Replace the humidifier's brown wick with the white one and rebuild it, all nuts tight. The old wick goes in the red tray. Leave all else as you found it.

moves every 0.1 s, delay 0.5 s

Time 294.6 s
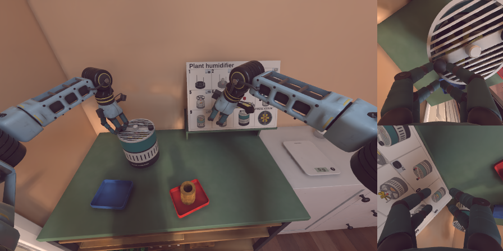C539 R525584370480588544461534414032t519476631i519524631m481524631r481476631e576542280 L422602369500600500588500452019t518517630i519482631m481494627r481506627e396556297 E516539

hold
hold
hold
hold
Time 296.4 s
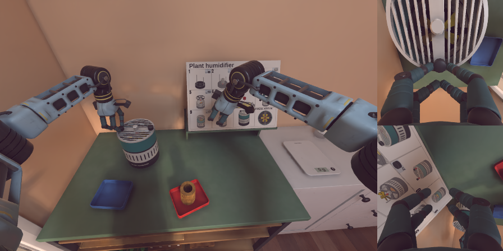C539 R525584370480588544461534414032t519476631i519524631m481524631r481476631e576542279 L419602372500600499502499400020t518517631i519481631m481493627r481507627e398556299 E516539

L509499490500429500500
L510499492500429500500m500496501r500504501e500499501
L511499495500429500500e501498502
L512499497500429500500e504498504
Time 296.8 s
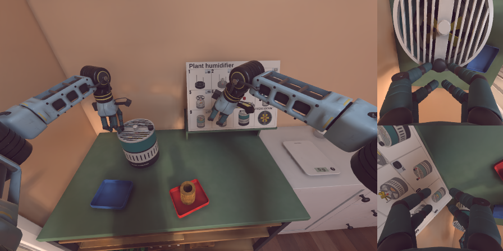C539 R525584370480588544461534414032t519476631i519524631m481524631r481476631e575542280 L420602371500600499526499403029t518522631i519477631m481488628r481512628e397556298 E516539

L512499500500428500500m500499500e506499506
L512499502500428500500r500501500
L511499504500428500500
L509499506500429500500
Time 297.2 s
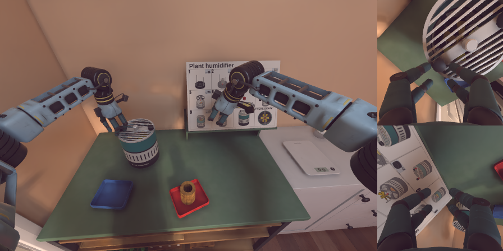C539 R525585370480588544461534414032t519476631i519524631m481524631r481476631e575542280 L422602368500600500589500455032t518524631i519475631m481478631r481522631e396557297 E516539

L507499507500429500500
L505499509500429500500
L503499509500429500500
L501499510500429500500
